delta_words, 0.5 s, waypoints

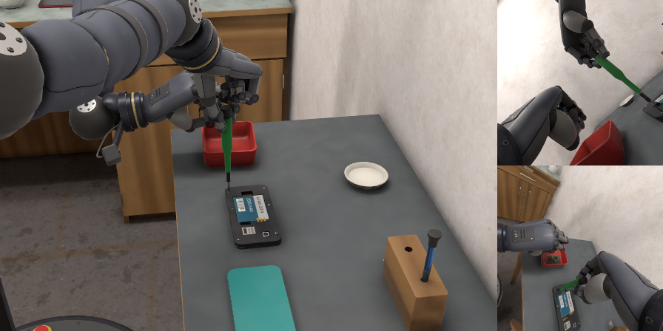R -37 468 821, 5 100 -1, 57 -2 82, 1, tips 15 37 124, 15 62 125, 7 45 63, -10 43 56, -22 42 51. L -36 528 937, 85 49 20, -51 86 5, 0, tips 21 -44 81, 17 -48 124, 6 -44 74, -10 -40 66, -23 -38 60. Base. Camera 1489, 0 56 83, 100 1 0

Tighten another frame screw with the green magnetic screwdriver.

R right 1 close 1t502518493i503482494m500500500r500499500l501499501 L right 0t500500500i500500501m500500501r500500500l500500500 B500500500
